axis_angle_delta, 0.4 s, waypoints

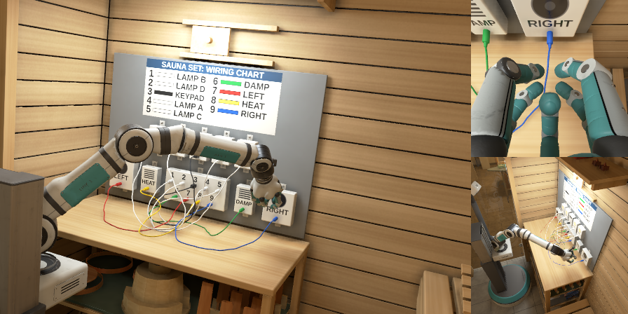R 686 -471 169, 67 0 -74, -60 -59 -54, 25, tips 0 -24 147, 24 -8 147, 10 13 147, 12 -17 94, -16 -5 146. Base. Camera -893 -927 609, 92 35 -17, 37 -92 11

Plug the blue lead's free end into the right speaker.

position: -6.3 -0.4 5.5; rotation: -0.11 -0.47 -0.88 0.3; gripper: 5.0; thumb: 0.0 -1.2 0.0; index: 1.0 -0.3 0.0; middle: 1.1 1.6 0.0; ring: -3.2 4.2 5.1; little: -1.8 -0.6 0.0
base: 0.0 0.0 0.0
